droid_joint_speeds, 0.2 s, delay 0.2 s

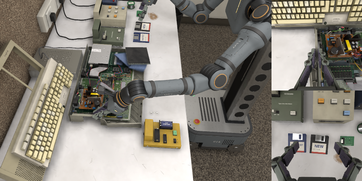R joints 24 0 106 1 -110 0, 569 -217 91, 35 0 -94, 0 -100 0, 106. L joints 42 33 54 41 -59 -23, 721 492 70, 69 -2 -72, -1 -100 1, 8. Torso joints 597. Camera 566 1093 926, 0 -65 -76, -100 -5 4

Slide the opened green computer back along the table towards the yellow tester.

[0.00, 0.00, -0.01, 0.00, 0.01, 0.00, 0.00, 0.39, 0.06, -0.69, 0.14, 0.13, -0.49, 1.00, 0.000]
